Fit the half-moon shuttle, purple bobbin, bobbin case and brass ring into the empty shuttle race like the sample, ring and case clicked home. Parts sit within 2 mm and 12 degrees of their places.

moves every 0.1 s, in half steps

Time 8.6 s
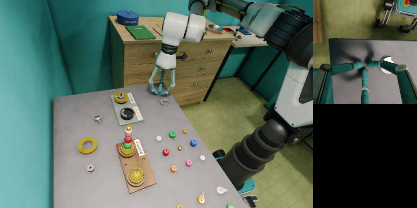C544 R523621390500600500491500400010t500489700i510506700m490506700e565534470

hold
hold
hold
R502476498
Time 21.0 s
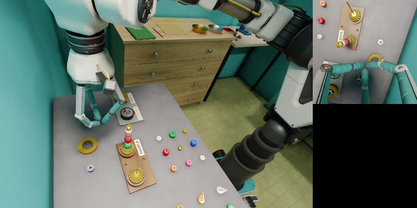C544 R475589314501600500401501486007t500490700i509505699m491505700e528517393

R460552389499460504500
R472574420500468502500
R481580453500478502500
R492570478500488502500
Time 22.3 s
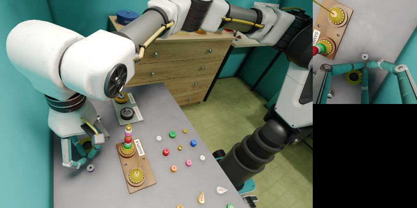C544 R470607300500600500406500467008t500490700i509505699m491505700e528529372

R508528493t500491500i507504500m493504500
R512546492t500489500i510505500m491506500
R512552492t500492500i508504500
R509550496m496502500
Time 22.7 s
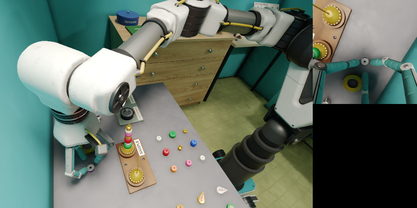C544 R471615299500600500406500467030t500479700i519510699m482511700e528532371

R507546497
R502534498
R502526498
R502514498
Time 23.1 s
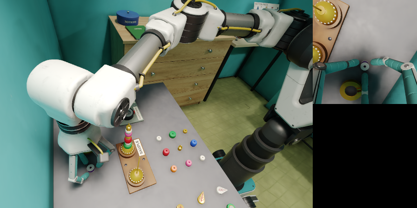C544 R471621299500600500406500467031t500478700i519511699m481511700e528536371

hold
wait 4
R504498501
hold
hold
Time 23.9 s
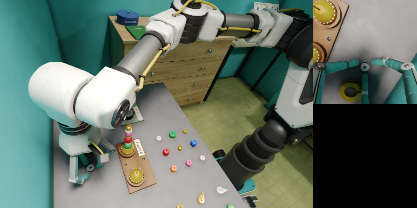C544 R471622299500600500406500467031t500478700i519511699m481511700e528537371

R502498500
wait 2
Rt500505500i496498500m505497500
hold
Rt500505500i496498500m505497500
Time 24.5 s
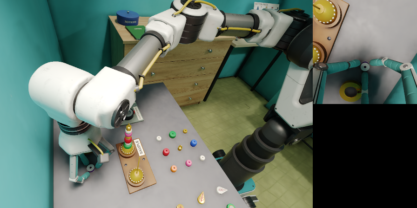C544 R471622299500600500406500467023t500482700i516509699m485509700e528537371

Rt500505500i496498500m505497500
Rt500505500i496498500m505497500
Rt500505500i496498500m505497500
Rt500503499i496497499m505497498
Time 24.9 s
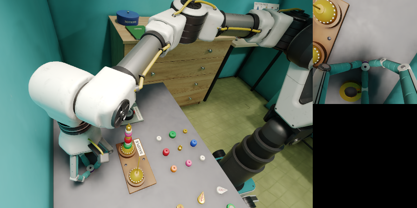C544 R471622299500600500406500467017t500486700i514508700m488507701e528537371

Rt500507497i491494496m510494495
R504488499
R504468501i490495496m508495496e500482498
R499444512i491496497e500468510
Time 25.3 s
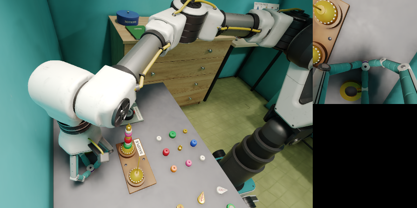C544 R471620299500600500406500467015t500487699i514507699m489506699e528536372

R491422535m508496497e498458530
R482424568e494462558
R470442604e491470582
R464468631500498500500e491484600
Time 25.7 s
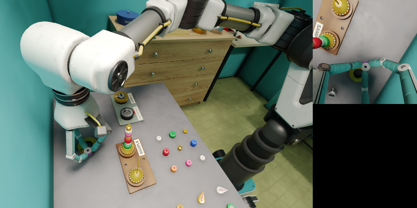C544 R468609308500600500406500467015t500487699i514508699m489506699e527529381

R459486645e496494607
R468494649e501500613
R482496650e506498616
R515496640
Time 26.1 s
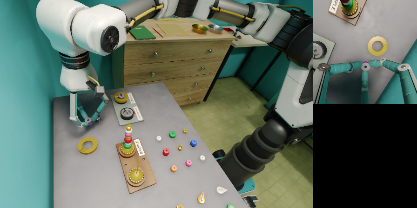C544 R462607334500600500406499466015t500487699i514508699m489506699e526527401

R558496621
R598498586
R622500551500500498500e534492609
R622506522
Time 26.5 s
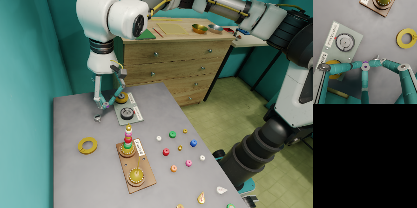C544 R475607351499600499406499466015t500487699i514508699m489506699e532526424

R607514506
R581522503
R549524500
R525520499
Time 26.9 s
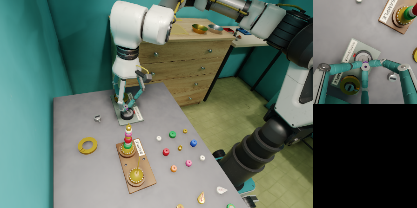C544 R490611352500600500406499466015t500487699i514508699m489506699e535527432

R511512498
hold
hold
Ri490495496m508497498
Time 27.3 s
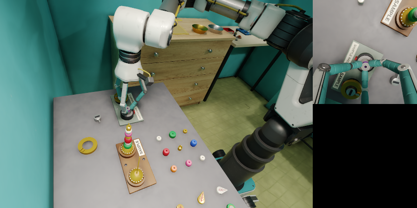C544 R491612352500600500406500466015t500487699i514508699m489506699e535528432

hold
hold
hold
R502498498t500503499i493496498m506497498
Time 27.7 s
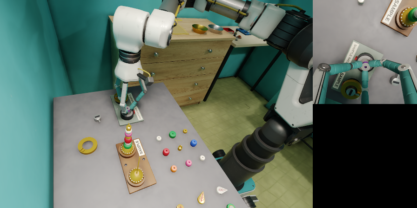C544 R491612352500600500406500466015t500487699i513508699m489507700e535528432

R502502500
R504506501
R504508501i492496497
R504508501
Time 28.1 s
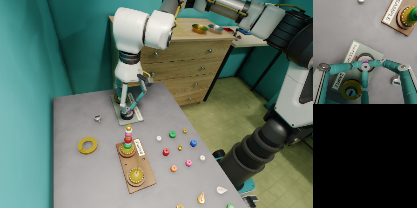C544 R491614353500600500406500466016t500487699i514508699m489507700e535528433

R502508498
R502508498
R502510498
hold
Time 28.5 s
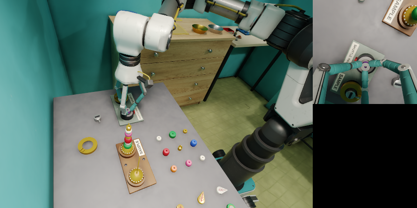C544 R491615353500600500406500466016t500487699i513508699m489507700e535529433

R502504498
hold
hold
hold
R502496498t500502499i496498498m503499499
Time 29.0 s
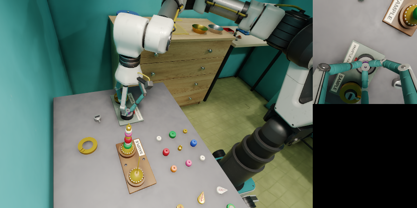C544 R491616353500600500406500466016t500487699i513508699m488507700e535530433

R502494498t500501500i500500501m500500501
R502492498t500499500i501500500m499501500
R502486498t500498500i501501500m499501500
R502470498t500497500i501501499m498501499
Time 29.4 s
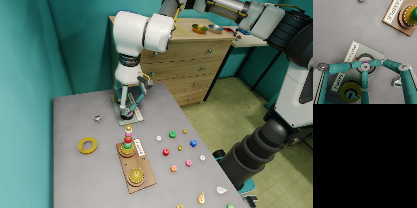C544 R491615353500600500406500466019t500485699i515509699m487508700e535529433

R497452493500498502500t500497500i502501500m498501500
R474438470500492502500t500497500m497502500e489472467
R447436442500484500500i501500500e474474429
R417452411502478500500e463484388
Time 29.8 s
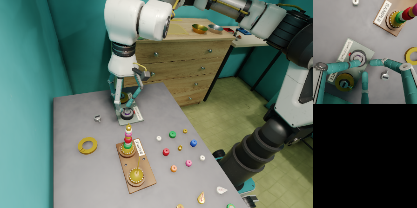C544 R487607349500600499407499462025t500482699i517510699m484509700e533525428

R400474393502474500500e459500358
R396488386500472500500e464506341
R401498391500474502500
R414504406500478502500
